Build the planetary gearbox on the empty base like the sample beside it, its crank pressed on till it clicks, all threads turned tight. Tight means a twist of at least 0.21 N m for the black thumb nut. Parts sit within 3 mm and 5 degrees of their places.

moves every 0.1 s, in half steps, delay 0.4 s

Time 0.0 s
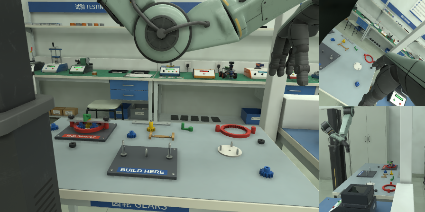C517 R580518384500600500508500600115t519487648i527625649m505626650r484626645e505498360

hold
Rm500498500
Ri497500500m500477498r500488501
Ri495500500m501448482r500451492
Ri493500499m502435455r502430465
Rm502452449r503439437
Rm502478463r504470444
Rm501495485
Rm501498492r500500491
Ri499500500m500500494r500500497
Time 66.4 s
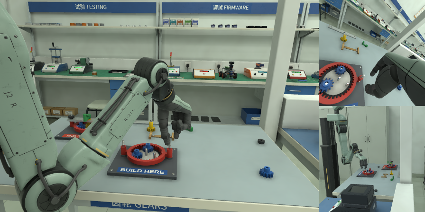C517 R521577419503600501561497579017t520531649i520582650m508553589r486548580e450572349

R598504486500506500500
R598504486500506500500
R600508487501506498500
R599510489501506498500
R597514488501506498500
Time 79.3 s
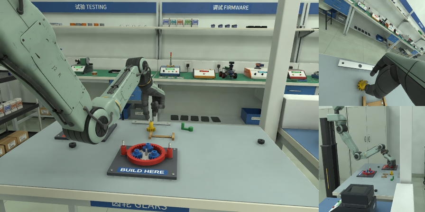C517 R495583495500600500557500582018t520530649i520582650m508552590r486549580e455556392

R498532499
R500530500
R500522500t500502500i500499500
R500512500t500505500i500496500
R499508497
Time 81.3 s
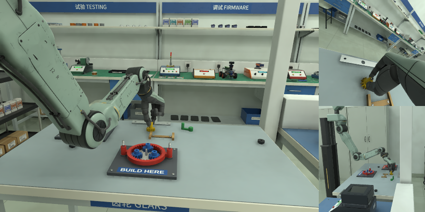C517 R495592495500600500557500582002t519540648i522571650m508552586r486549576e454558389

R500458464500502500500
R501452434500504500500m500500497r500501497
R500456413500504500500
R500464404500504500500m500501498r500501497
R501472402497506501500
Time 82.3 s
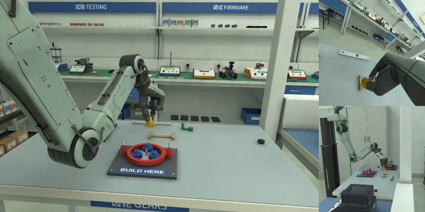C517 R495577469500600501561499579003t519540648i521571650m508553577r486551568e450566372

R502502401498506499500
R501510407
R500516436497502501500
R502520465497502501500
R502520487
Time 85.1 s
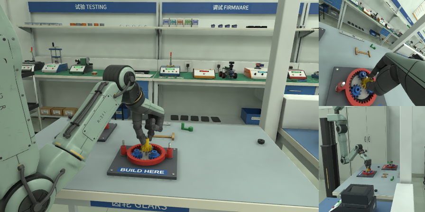C517 R494582428501600502565498576003t520540648i521571650m508554576r486552567e437573341

R500512500
R500508500
R500504500
hold
hold
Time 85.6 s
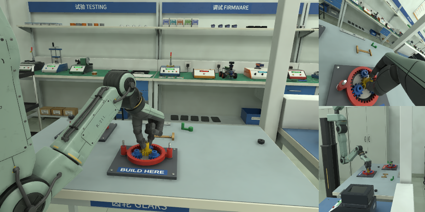C517 R494587428501600502565498576003t520540648i521571650m508554576r486552567e436574339

Rt501507498i501493498
Rt499500500i500499500
Rt500499500i500501500
hold
Rt500499500i500501500
Ri500501500
Rt500496500i499504500
hold
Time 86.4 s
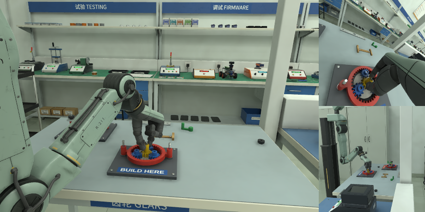C517 R494588428501600502565498576006t520538648i521573650m508554576r486552567e436574339

Ri499504500m500500502r500499502
Rr500498506
Ri500502500m500499508r500499507
Rm500499505r500499506
R500496500t500498500i500502500m500499509r500499506
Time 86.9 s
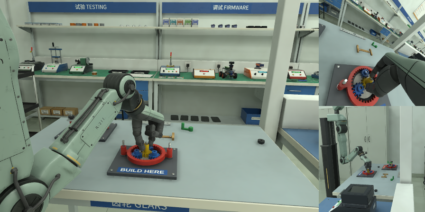C517 R494588428501600502565498576012t519534648i521577650m508554576r486552567e436574339

R500490500m500500506r500498505
R500478500m499500506r500499504
R500464500
R500464500r500500501
R500474500m500500501
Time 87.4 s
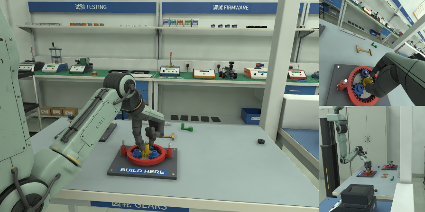C517 R494587428501600502565498576014t519533648i521580650m508552586r486549577e436574339

R500486500
R500494500
hold
hold
hold
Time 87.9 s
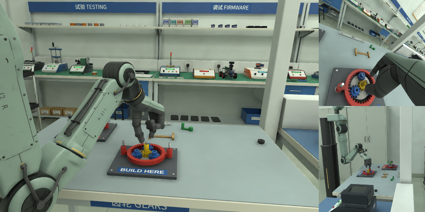C517 R494579428501600502565498576015t519532648i521580650m508552589r486548579e439573343

Rt500495501i499507501
Rt500482503i499521502
Rt500466502i499535500
Rt500462498i500536497
Rt500472496i500524496
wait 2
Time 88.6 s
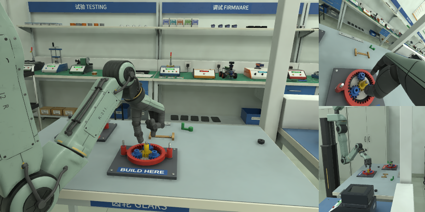C517 R494579428501600502565498576042t519515651i519601652m508552590r486548579e439573343

Ri500501500
hold
R500496500t500507501i500492501
R500486504500498500500t500510502i500488502
R500478518500496500500t500512501i500490501
R499480551500490500500t500512500i500492500
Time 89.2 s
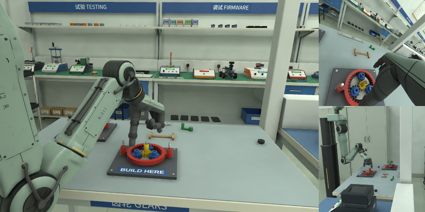C517 R494579428501600502565498576082t519487647i519625648m508552590r486548579e439573343

R500490582499484502500t500510500i500491500
R502500597499482502500t500510500i500490500
R500506600500482500500t501508498i500489495
R500510600502482501500t500510491i500489489
R498514599502480501500t501510485i501490484
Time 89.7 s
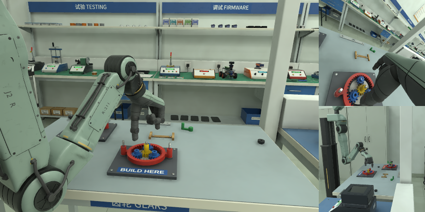C517 R494575436501600502560498580060t519502649i520611650m508552590r486548579e445572353

R500518600503480499500t502510482i502491485
R500520600503480499500t502505490i502497492
R500522600500482500500t501504494i500499498
R498524599502482501500i500499499
R499526598503482499500
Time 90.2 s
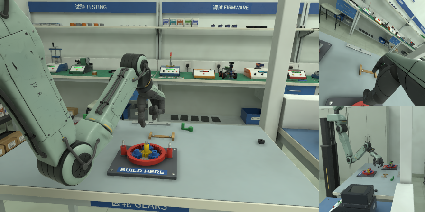C517 R494578463500600500545500589035t520518638i521592636m508552590r486548579e452566371

R500528596503482499500t501501499
R499528593503482499500t500500499
R500530587503484499500
R501532579503486499500
R501534570503486499500
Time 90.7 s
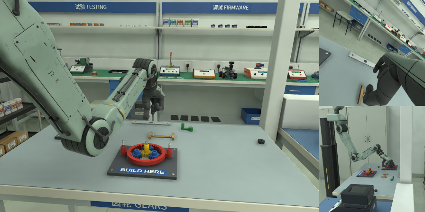C517 R495585491500600499528501596027t522524629i522589630m508552590r486548579e459556389

R501532556503490499500t500500501
R499530538503494499500
R499524520503496499500
R499514506
R500508500
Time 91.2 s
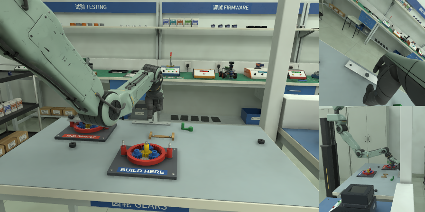C517 R495593513500600499514501599027t522524628i522588630m508552590r486548579e463543405

hold
hold
hold
R501512498500498500500
R501524498
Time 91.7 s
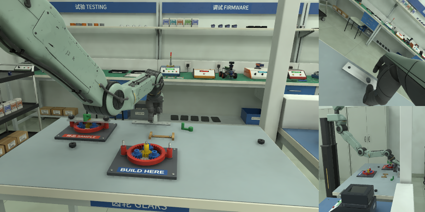C517 R495598517500600500511500599027t522524629i522588630m508552590r486548579e464541407

R501528498502498501500
R500526500t500502500i500498500
R500518500t501505500i501495500
R500508500
Rt500504499i500495500
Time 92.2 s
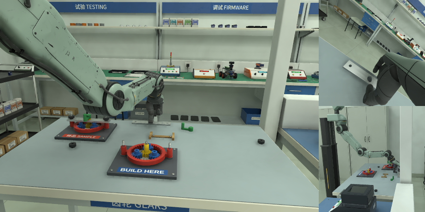C517 R495601516500600500510500599027t522524629i522588630m508552590r486548579e464542406

Ri501495500
Rt500502500
Rt500502500i500501500
R498502499t500503500
Rt500503500
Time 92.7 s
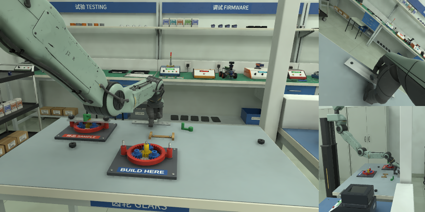C517 R496604517500600501510499600019t522529629i523583630m508552590r486548579e464541406

Rt500503500
Rt500501499i500498500
Rt501507497i501492498m500500497r500500497
Rt501513495i502486495m500500496r500500496
Rt502515494i503486494
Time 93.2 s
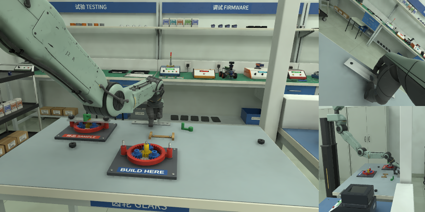C517 R495604516500600501510499600015t522533629i523582630m508552590r486548579e464542406

Rt502516494i503485494m500500496r500500497
R500498500m500500496r500500497
R501486498t501515494r500500497
R501472494m500500496r500501497
R500462473500500500500m500500496r500501497
R500460451
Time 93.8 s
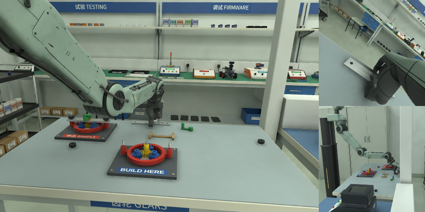C517 R495604516500600501510499600013t523534628i524580630m508552584r486548575e464542406

R502462436m500500497r500501497
R503464426
R503468417m500501498r500501498
R503470408
R503470403m500501499r500502499
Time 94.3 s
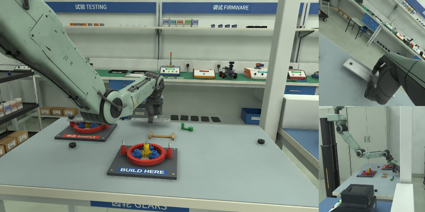C517 R495596509500600501510499600013t523534629i524580630m508552579r486549570e462550398

R502472401
R503474399
R503478399
R502480401
R503480399
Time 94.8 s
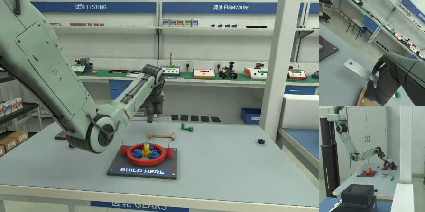C517 R495587484500600502510498600013t523534629i524580630m508554576r486551568e459562380

R503482399
R503486399499500502500
R503490399
R502496401
R501502411
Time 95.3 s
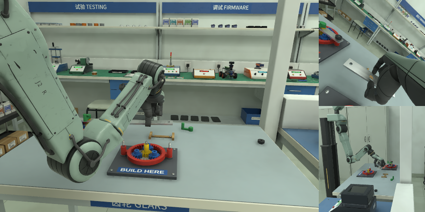C517 R495581457500600502510498600013t523534629i524580630m508554576r486552567e454569363

R501512438
R502518465
R503516486
R501512498
R500508500497498501500
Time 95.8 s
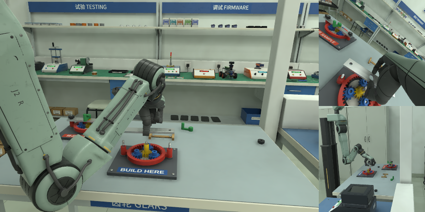C517 R495580431500600502510498599013t523534629i524580630m508554576r486552567e446572348

R500504500
hold
R500500500
hold
hold
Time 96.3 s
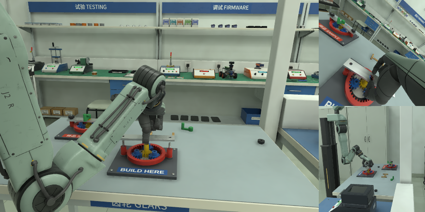C517 R495584428499600501509499600013t523534629i524580630m508554576r486552567e445573347

R500504500498502504500
R501508498498504508500
R501506498
R500504500
R500504500
R500506500
R500508500
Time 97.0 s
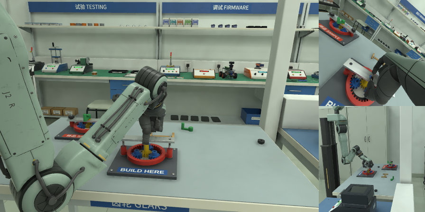C517 R495585428495600500511501599013t523534629i524580630m508554576r486552567e445573347

R500508500
R500506500
hold
R500500500
Rt502515493
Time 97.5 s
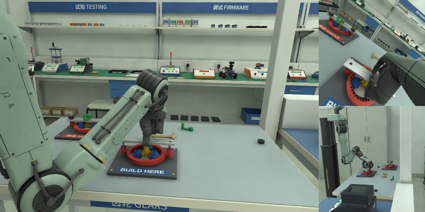C517 R495587428495600500511501599013t523534629i524580630m508554576r486552567e444573346

hold
hold
R500510500
R498518499
R498518499
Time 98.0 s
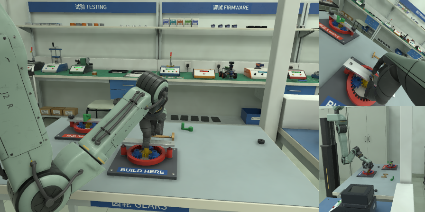C517 R495588428495600500511501599013t523534629i524580630m508554576r486552567e444573346

R500514500
R500510500
R500506500
hold
hold
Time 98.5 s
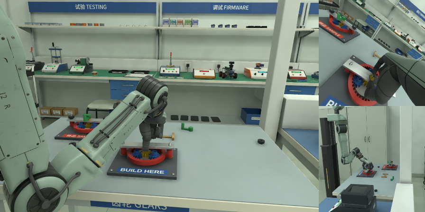C517 R495592428495600500511501599013t523534629i524580630m508554576r486552567e443573345

Rt501508497i501492497
Rt500500501i500499500
Rt500499500i500501500
Rt500499500
Rt500499500i500501500
Rt500499500i500501500
Rt500497500i500503500
Rt500497500
Rm500500501r500500501
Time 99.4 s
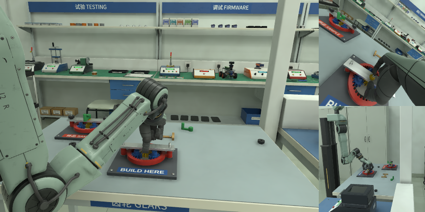C517 R495592428495600500511501599016t523533629i524582630m508554576r486552567e443573345

Rt500498500i499500500m500499506r500498505
R500494500t500497500i499501500m500500507r500499506
R500480500i499501500m500500507r500499506
R500460500t499499500m500500507r500499506
R500442500m500499506r500498505
R500440500r500498505
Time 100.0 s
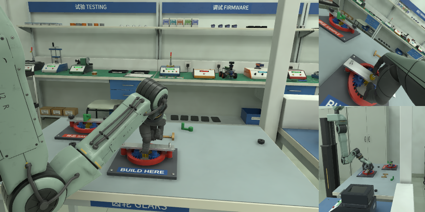C517 R495592428495600500511501599020t523529629i523584630m508553580r486551570e443573345

R500454500m500500502
R500472500
hold
hold
hold
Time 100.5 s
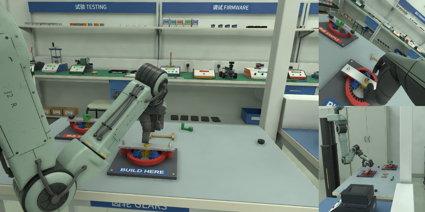C517 R495580428496600500511500599022t522527629i523585630m508552589r486549579e448572350

Rt500499501i499502502m500500501
Rt501493510i500510512m499501514
Rt501479518i501524519m498515539
Rt499467518i504533516m499551556
Rt499468509i507527507m501567545
Rt497480501i507514500m502556521
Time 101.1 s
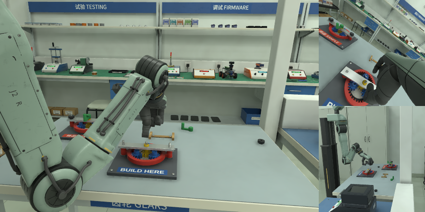C517 R495577428495600500511501599023t522527629i522587632m508552590r486548580e449572350

Rt498491498i505505499m502531503
Rt498497499
hold
B504500500
B514500500
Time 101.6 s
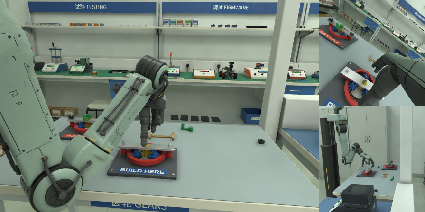C517 R495578428495600500511501599113t521489648i529623650m508619651r486548580e449572350

B528500500
B540500500
B546500500
B545500499
B538500499
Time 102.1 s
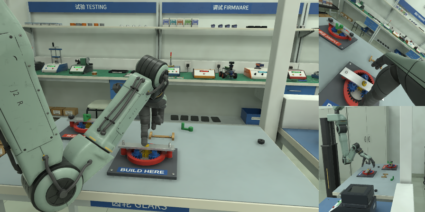C517 R495577431495600501511500599115t520487648i531624650m508626650r486548580e449572356

B526500500
B511500500
hold
hold
hold
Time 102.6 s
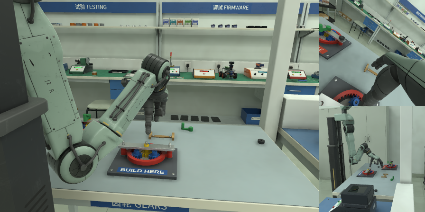C517 R497578455495600500511501599115t520487648i531624650m508626650r486548580e451572378

hold
hold
hold
hold
R507490499500502500500t500503501i500497501m500497500
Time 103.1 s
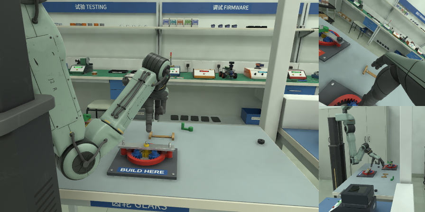C517 R497577455495600500511500599115t520487648i531624650m508626650r486548580e451572378

R521482503500506500500t500506501i500494500m500493499
R550484507500512500500t500509501i500491500m500490500
R578492509500520500500t500511500i500490499m500489500
R593498510501524498500t500511500i500490500m500489501
R600500509499526497500t500511500i500490500m500489500
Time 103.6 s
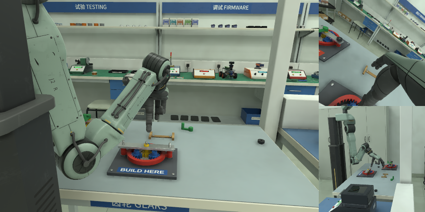C517 R498576456495600500512500599115t520488648i531623650m508624650r486548580e453571380

R602504510499526497500t500510500i500490500m500489500
R601506512500526496500t500511500i500489500m500489500
R601508512500526496500t500511500i500489500m500489500
R602508510501528498500t500511500i500489500m500489500
R602510510501528498500t500510500i500489500m500489500
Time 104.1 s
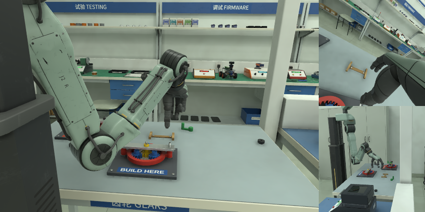C517 R521575458496600501532501595083t520505649i530606650m508607650r486548580e465568386

R601512512500526496500t500509500i500495500m500495500
R601512512500526496500t500507500i500495500m500495500
R601512512500526496500t500502500m500496500
R601514512500526496500t500499500i500499500m500499500
R599516511500526496500t500506499i500496500m500496499r500500499
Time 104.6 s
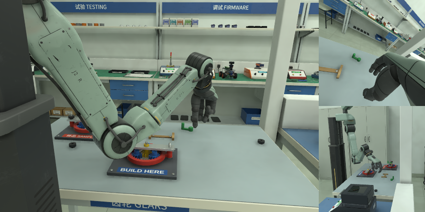C517 R550577460496600501555501584050t520521649i530589650m508590650r486548580e478562392

R599516511500528496500t500501500i500499500m500499500r501500500
R599516511500528496500t500505499i500497499m500497499r500500499
R595518511499524497500t500499500i500501500m500501500r500500501
R591520509499524497500
R581522508500522496500
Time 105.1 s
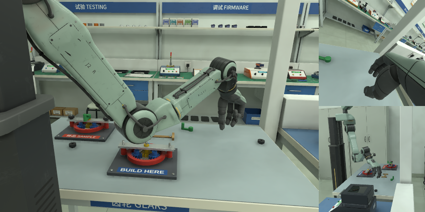C517 R578581462498600501574501568039t520527648i530585650m508586650r486548579e492552398

R569522509500518496500
R560522509500516496500
R544522506500512496500
R527522504
R512516503501504498500
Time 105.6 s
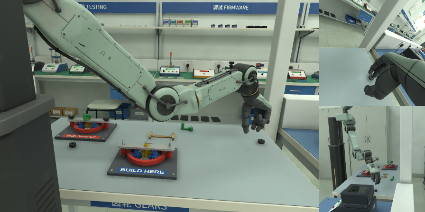C517 R603587464498600500587501550039t520527648i530585650m508586650r487548580e506537404

R502508501
hold
hold
hold
R500512500
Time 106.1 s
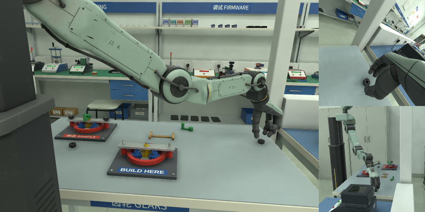C517 R612592465499600500591501543039t520527648i530585650m508586650r487548580e511530406

R502522501
R502526501
R500522500t500501500i500498500m500499500
R498518499t500504500i500495500m500496500
hold
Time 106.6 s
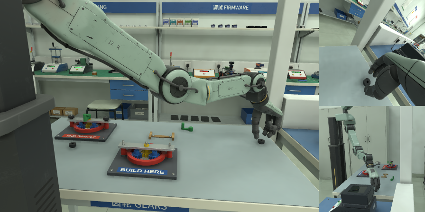C517 R612594465500600500590500543039t520527648i530585650m508586650r487548580e511529406

R500502500i500495500m500496500
Rt500503500i500495500m500496500
Rt500503500i500495500m500496500
Ri500495500m500496500
Rt500503500i500495500m500496500
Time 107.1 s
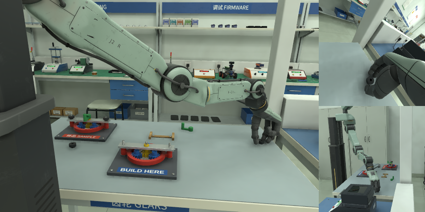C517 R612598465500600500590500543032t520530648i530581650m508582650r487548580e512529407

Rt499503500i500495500m500496500
Rt499504500i500494500m500496500
Rt500499500i500500499m500495500
Rt501501500i500498499m501500500
Rt501510497i499495498m500497498r500500498
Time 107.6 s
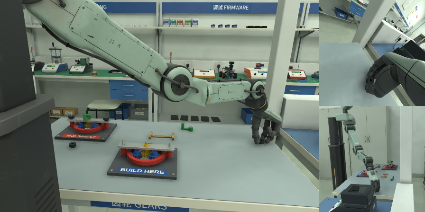C517 R612598465500600500591500543022t520534648i530574650m508576650r487548580e512529407

Rt502518495i499491498m500495497r500500496
Rt501518495m499494497
Rt502516496r500500496
R500496500i498491497m500493497r500500497
R500486500r500500497e498488499
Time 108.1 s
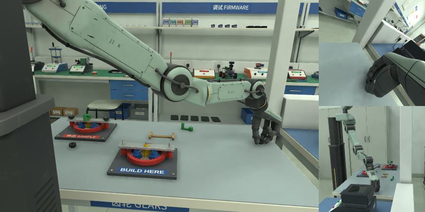C517 R612598465500600500591500543019t519534648i531572650m508574649r487549579e512529407

R500474500r500500497e498474499
R500462500e498466499
R498456499r500501497e498466499
R498454499e496466498
R500460500r500501497e498464499
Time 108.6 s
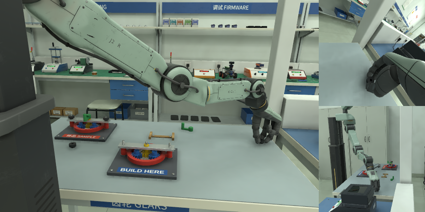C517 R612596465500600500591500543017t519536648i531572650m508574649r487549574e512526407

R500464500e500462500
R500460500r500501498e500462500
R500462500e500462500
R499464502e500462500
R499464502m499494498r500501499e500462500
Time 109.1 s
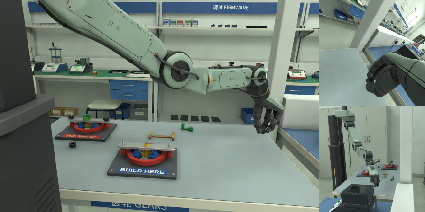C517 R612585465500600500591500543017t519536648i531572650m508574649r487550570e511516406

R500464500e500462500
R500462500e498464499
R500464500e498464499
R500466500e498464499
R500466500e498466499
